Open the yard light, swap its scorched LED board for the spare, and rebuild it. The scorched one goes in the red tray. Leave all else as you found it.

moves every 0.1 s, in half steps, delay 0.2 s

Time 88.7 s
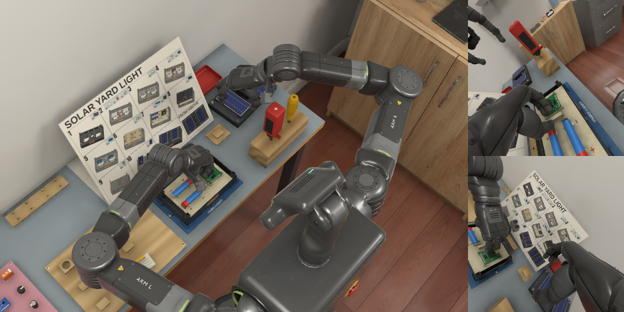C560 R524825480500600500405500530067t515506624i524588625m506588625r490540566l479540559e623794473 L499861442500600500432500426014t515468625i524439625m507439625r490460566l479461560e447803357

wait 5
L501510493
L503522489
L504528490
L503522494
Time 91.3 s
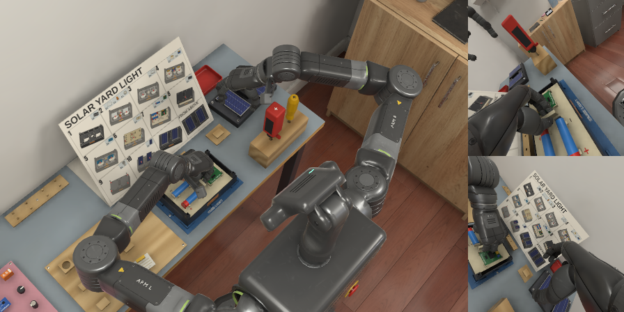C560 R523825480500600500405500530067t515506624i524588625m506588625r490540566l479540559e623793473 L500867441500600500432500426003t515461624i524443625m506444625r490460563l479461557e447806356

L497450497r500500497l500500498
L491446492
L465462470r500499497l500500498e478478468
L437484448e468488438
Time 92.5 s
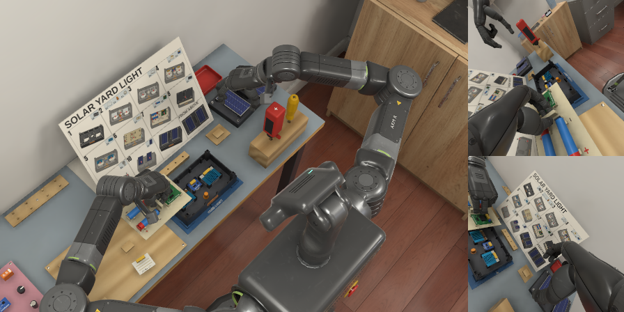C560 R523825480500600500405500530067t515506624i524588625m506588625r490540566l479540559e623794473 L469858418499600501432500426003t515461624i524443625m506443625r490458557l478458552e436802326

L412502430501500501500e503502433
L414502431e504498438
L412502430e504498446
L415504433e506500453
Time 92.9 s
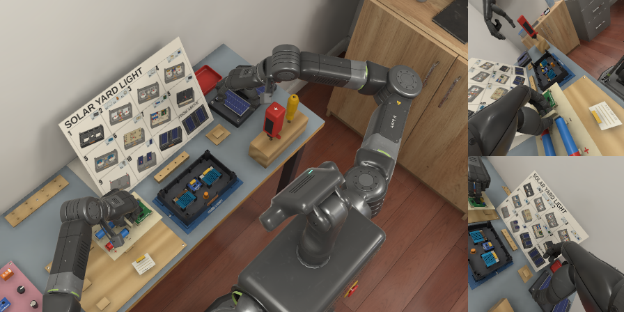C560 R523825480500600500405500530067t515506624i524588625m506588625r490540566l479540559e623793473 L450859404498600502432500426003t515461624i524443625m506443625r490458556l478458551e435802310

L437526448500500503500e506508470
L457548464e505516486
L478548482e503518500
L494538494e502514504
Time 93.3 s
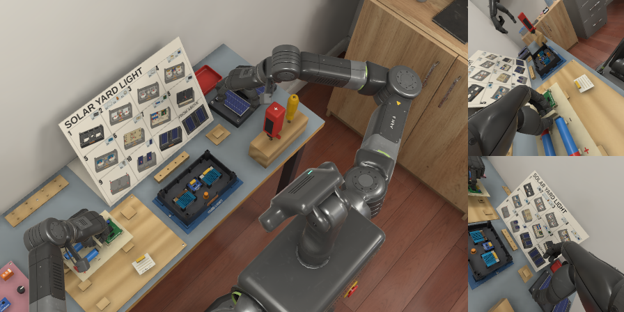C560 R523825480500600500405500530067t515506624i524588625m506588625r490540566l479540559e623794473 L433862391497600503432500426003t515461624i524443625m506443625r490458556l478458551e437803301

L503524500
L503518500
L501508499
hold
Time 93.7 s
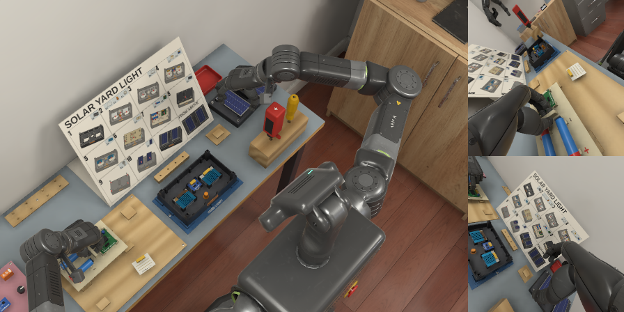C560 R523825480501600500405501530067t515506624i524588625m506588625r490540566l479540559e623793473 L430870388497600503432500426003t515461624i524443625m506443625r490458556l478458551e437806301

hold
hold
hold
Lt501487496i499506498m500507497r500499500
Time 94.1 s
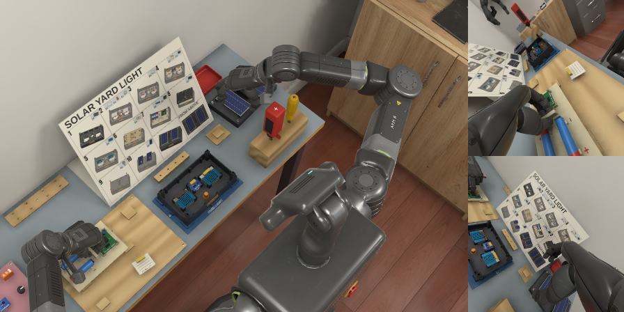C560 R523825480500600500405500530067t515506624i524588625m506588625r490540566l479540559e623793473 L430872389497600503432500426003t515461624i524443625m506443625r490458556l478458551e437807301

Lt500496499i500502499m500503499
Lt500501500i500499500m500499500r500501500
Lt500501500i500499500m500498500r500501500
Lt500502500i500498500m500498500
L501500499t500502500i500498500m500497500
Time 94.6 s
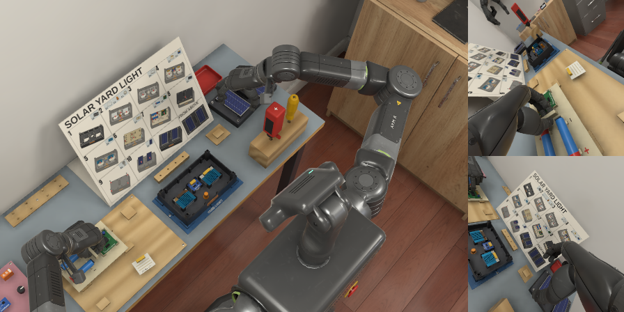C560 R523825480500600500405500530067t515506624i524588625m506588625r490540566l479540559e623793473 L430872389497600503432500426005t514462625i524442625m506443626r490457556l478458551e437806301

Lt500503500i500496500m500495500
Li500497500
Li500499500m500495500
hold
L501496499
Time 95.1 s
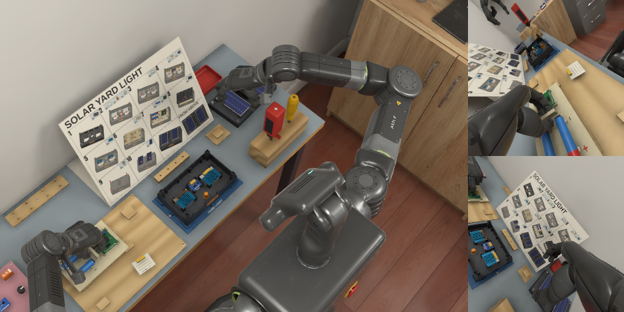C560 R523825480500600500405500530067t515506624i524588625m506588625r490540566l479540559e623793473 L430872388497600503432500426012t514466625i524438625m506439625r490458556l478458551e437807301

L501480499i500502500m499497501
L500464500
L500458500i499502499m500501500
L500462500t500502500m501503500r500500502l500501501
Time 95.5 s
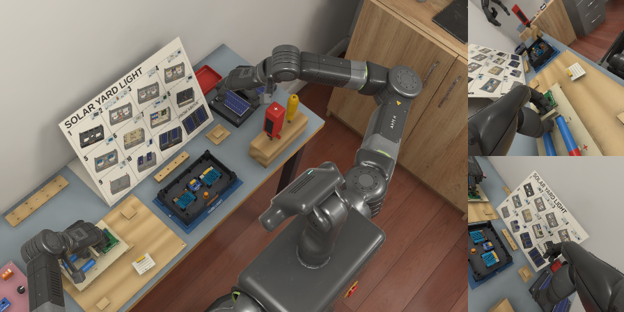C560 R523825480501600500405501530067t515506624i524588625m506588625r490540566l479540559e623793473 L430871388497600503432500426014t514466625i524438625m506436625r490458556l478458551e437806301

L501476499r500500504l501502503
Li500499501r500501504l501502506
Lt501500500r500501506l500501504
hold
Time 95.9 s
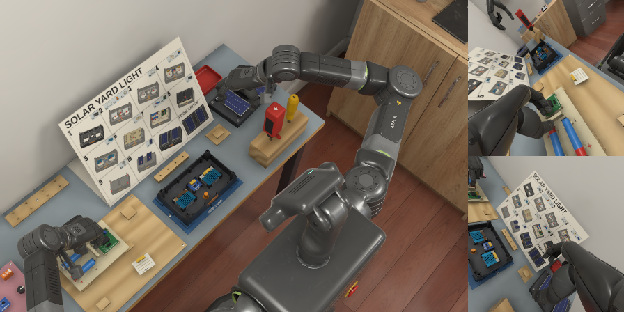C560 R523825480500600500405500530067t515506624i524588625m506588625r490540566l479540559e623793473 L430864388497600502432500426014t514468625i523440625m506438626r490458559l478459553e437804300

Lr500500501l500500502
Lt500505501i500493502m499503497
Lt500518502i499479503m499514485r500500499
Lt500533501i498465501m499520466r500500502l500500501
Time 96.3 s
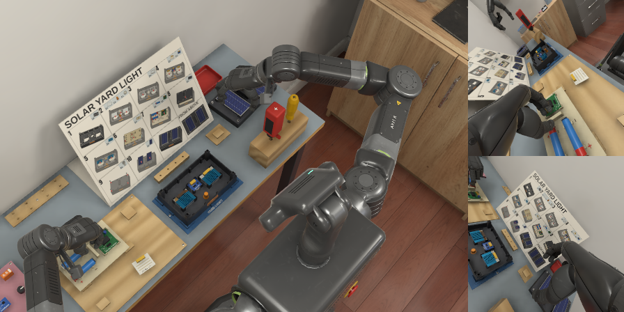C560 R523825480500600500405501530067t515506624i524588625m506588625r490540566l479540559e623793473 L430864388497600502432500426014t515468625i523439626m506439626r490459563l478460557e437804300

Lt500538498i495464497m500514457l500500501
Lt500529496i494476495
Li494489496m501500484r500500502l501500501
Lm501500495
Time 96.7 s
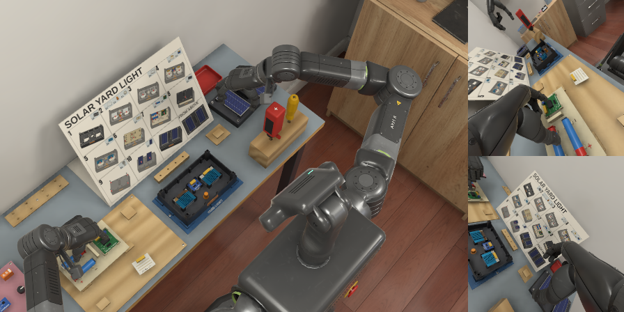C560 R523825480500600500405501530067t515506624i524588625m506588625r490540566l479540559e623793473 L430864388497600503432500426057t515502626i520402626m505458586r490459564l478460558e437804300

Lm500499496l501501501
L503496500t500498501i499502501
L519490512t500492501i499508500m500499498
L537484525t500489501i499511500
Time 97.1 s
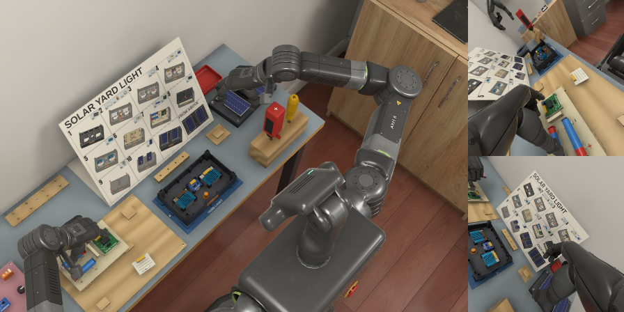C560 R523825480500600500405500530067t515506624i524588625m506588625r490540566l479540559e623793473 L430864388497600502432500426069t515512623i515398625m506457575r490459566l479461559e437804300

L559480540t500486501i500511496e494490527
L573478551i500510489e492488534
L582484559497500500500i501512483e493492548
L585492559496500502500t500499497i501510486e494496558
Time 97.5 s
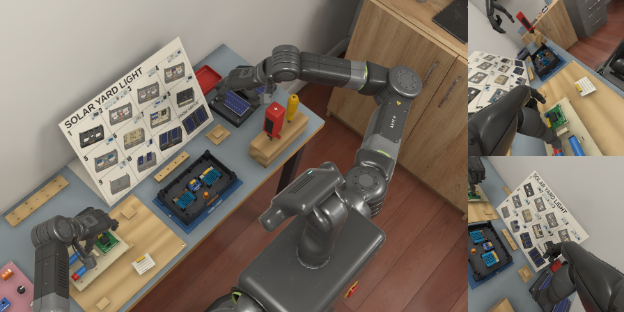C560 R523825480501600500405501530067t515506624i524588625m506588625r490540566l479540559e623793473 L439861395497600502432499426050t515499626i515412624m506457574r490460566l479461560e436803302

L585496559494500503500t501496493i502510492e496496565
L585500559494500503500t501490486i501503498e499496571
L586502560496500502500t501489484i501504500e503496578
L586502560496500502500t500490487i500502500
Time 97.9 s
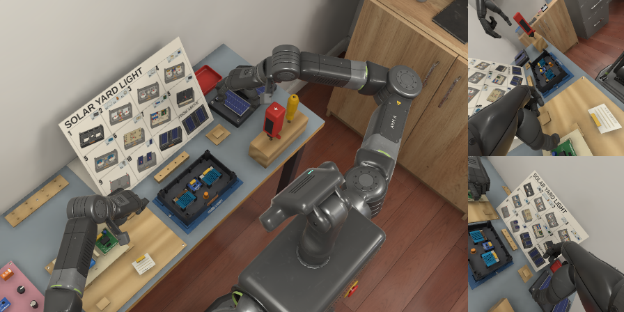C560 R523825480501600500405501530067t515506624i524588625m506588625r490540566l479540559e623794473 L457860408495600499432496427037t516493622i516426608m506457574r490460566l479461560e435801314

L585502559496500502500t500495497i500501500
L585500559494500503500t499500501i500504499m500500499r500500499l500500499
L582500556t500499499i500501500m500499500r500501500l499500500e522494587
L573506551497500503500t500500498i500500499m500499500l500499500e524494579
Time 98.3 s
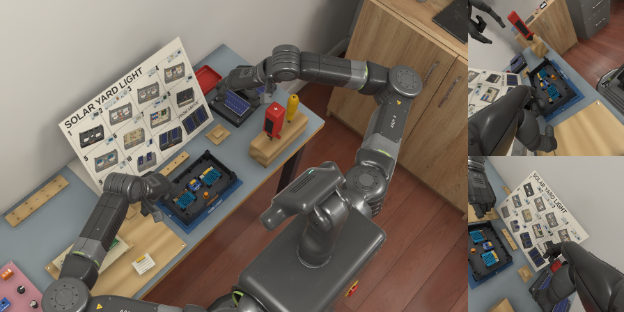C560 R523825480500600500405501530067t515506624i524588625m506588625r490540566l479540559e623793473 L475860420494600495432492427025t516482608i517428608m506457574r490460566l479461560e437801331

L550518534t500495497i500502499m500500498r500500499l500500499
L533530521499500501500t501498499i500499500m500501500r500499500l501500500
L514538505t500498499i500501500
L506536500t501499500i500498501r500500501
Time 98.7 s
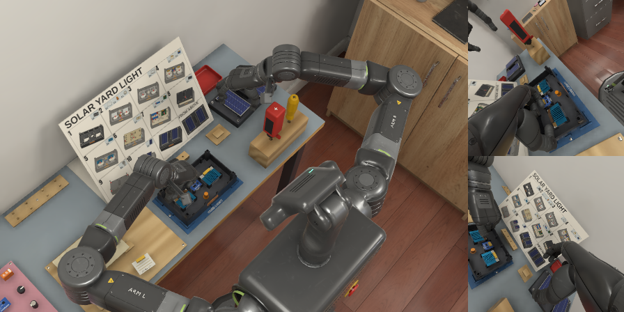C560 R524825480500600500405500530067t515506624i524588625m506588625r490540566l479540559e623794473 L488863430492599492433489427022t516480606i517430607m506456573r490460565l479461559e442800347

L499522499
hold
hold
hold
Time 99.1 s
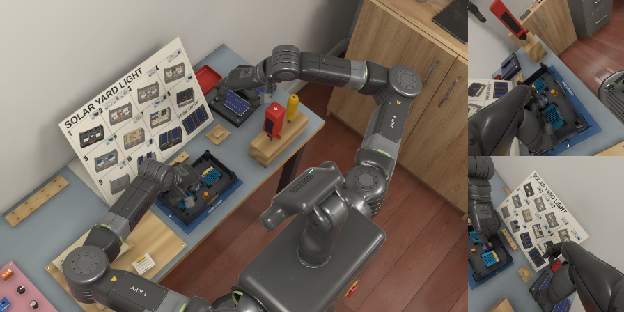C560 R523825480500600500405500530067t515506624i524588625m506588625r490540566l479540559e623794473 L490870431492599491433488427021t517478606i517428608m506457574r490460566l479461559e443804350

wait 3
L503508494
L505520491
L504524493
L501518496
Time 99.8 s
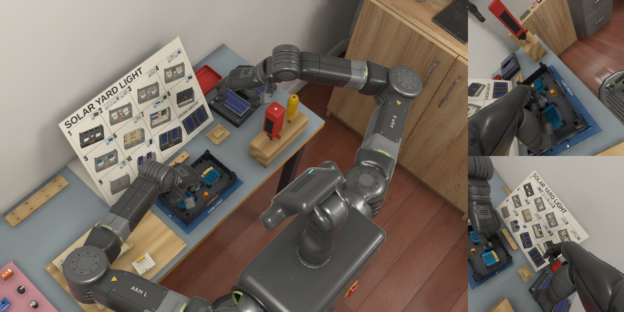C560 R523825480500600500405500530067t515506624i524588625m506588625r490540566l479540559e623794473 L490871430492599491433488427021t517478606i517428608m506457574r490460566l479461559e443805350

L500510497
hold
hold
hold
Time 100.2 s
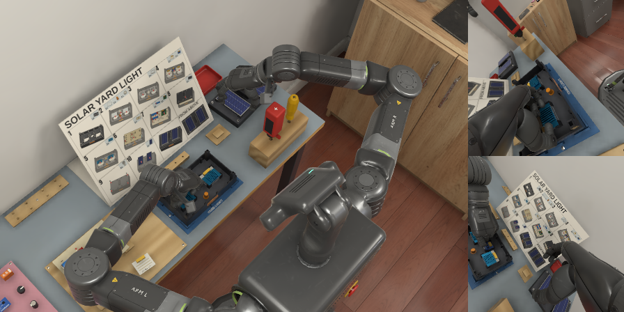C560 R523825480500600500405500530067t515506624i524588625m506588625r490540566l479540559e623794473 L490874430492599492432488427021t517478606i517429607m506457574r490460566l479461559e444807349

Re507484498
Re507476498
Re508474497 Lt499500500i499499501e500496503
Re507476498
Re507474498
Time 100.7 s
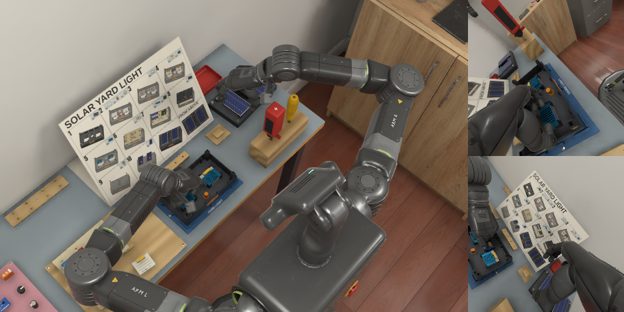C560 R523825480500600500405500530067t515506624i524588625m506588625r490540566l479540559e623791473 L490874430492599492432489427020t517478606i517429607m506457574r490460566l479461559e444807349

Re507480496
Re506482497 Le501502501
Li499499500
hold
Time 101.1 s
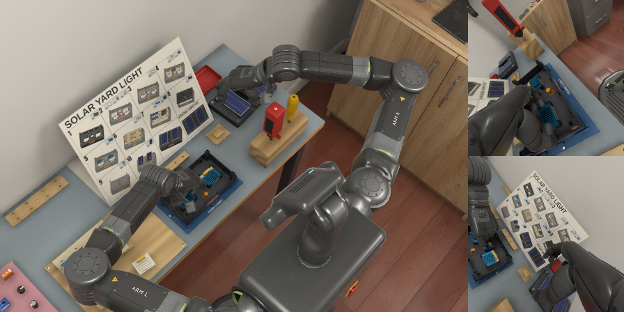C560 R523825480500600500405500530067t515506624i524588625m506588625r490540566l479540559e624786473 L490874430492599492433489427021t516478606i517428608m506457574r490460566l479461559e444807349

hold
Rt500503500i500496500m500496500 Lt501496500i500503500
Rt500509500i500490500m500491500 Lt501495500i501504500
Rt500511500i500488500m500488500 Li501505500
Rt500511500i500488500m500488500 Li501505500
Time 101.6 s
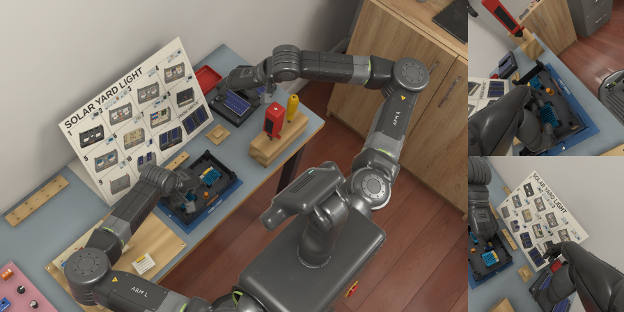C560 R524825480500600500405500530064t515507624i524586625m506586625r490540566l479540559e624785472 L490874430492599492433489427019t517477606i517429607m506457574r490460566l479461559e444807349

Rt500510500i500488500m500488500 Lt500501500i500504500
Rt500510500i500488500m500489500 Lt500502500i499500500
Rt500510500i500489500m500489500 Lt500499499i500502499r500500499
Rt500510500i500494500m500495500 Lt500496498i500503498m500500497r500500497l500500498
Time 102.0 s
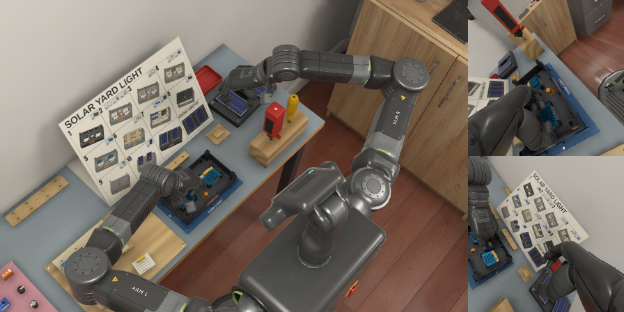C560 R523825480500600500405500530035t515520625i524570626m506571625r490540566l479540559e624785472 L490874430492599491433488427015t517475607i518434608m506457574r490460566l479461559e444807350

Rt500504500i500496500m500495500 Lt501495498i501505498
Rt500504500 Lm500500497r500500497l501500497
Rt500502499i500497500m500498500 Lt500495498i501507498m500500497r500500497
Rt500501500i500499500 Lm500500497l501499497
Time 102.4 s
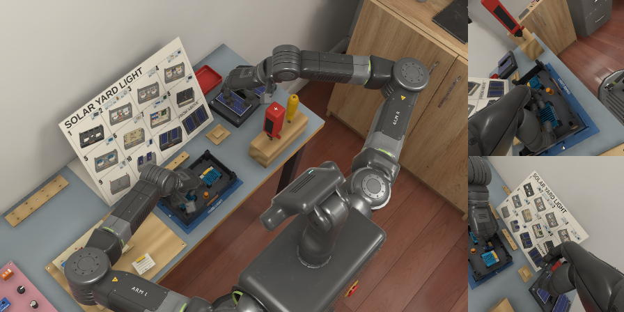C560 R523825480500600500405500530018t515530625i524562626m506562625r490540566l479540559e624785472 L490874430492599492432488427014t517474606i517434607m506457571r491460563l479461558e444807350

Rt499502500i500501500 Lm500500497r500500497
Ri500501500 Lm500500497l500500498
L500498497m500500497r499500497l500500498
L500490497
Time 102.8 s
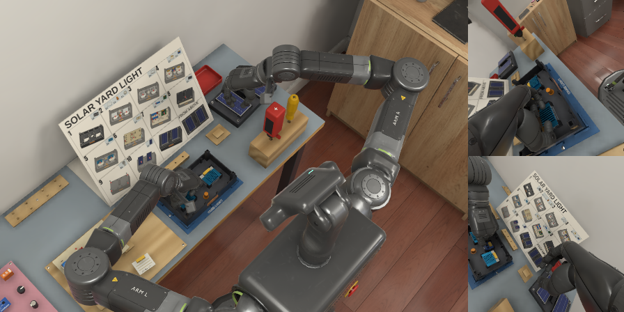C560 R523825480500600500405500530015t515532625i524561626m506561625r490540566l479540559e624785472 L490874430492599492432488427014t517474607i517434608m506457568r491460560l480460555e444807349

L500480497m500500497l500499498
L501464499m500499498r500499498
R496500490501502501500 L497450497
R484510473501506501500 L490432493m500499499l500499499
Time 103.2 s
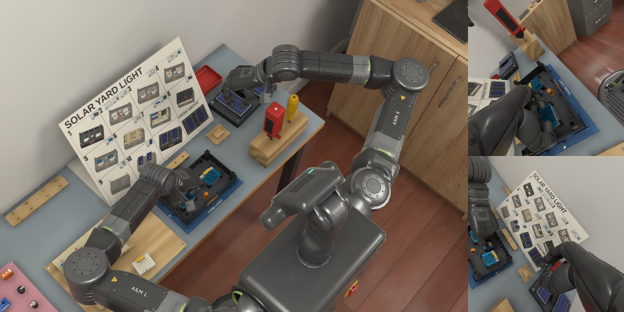C560 R523825480500600500405501530014t515533625i524561626m506561625r490540566l479540559e624785472 L490872430492599491433488427014t517474607i517434608m506457565r490460558l479460552e443806349

R466524454500512500500 L474430486e485460478
R449538435500518500500 L443448473m500499499r500498499e481470459
R439544422500520500500 L414476459e477488440
R436548414500522500500 L401490453e479500433
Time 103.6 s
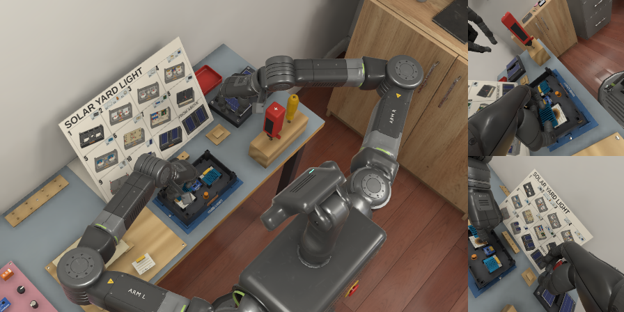C560 R520827476500600500406500534014t515533625i524561626m506561625r490540566l479540559e621784474 L488860429492599492433488427015t517474607i517434608m506456563r490459557l478459551e441799347

R436546414500522500500 L401492453e483502437
R437548415500522500500 L401494453e487502441
R436548417500522500500 L401492453e490500444
R437548415500522500500 L400494451e493500449
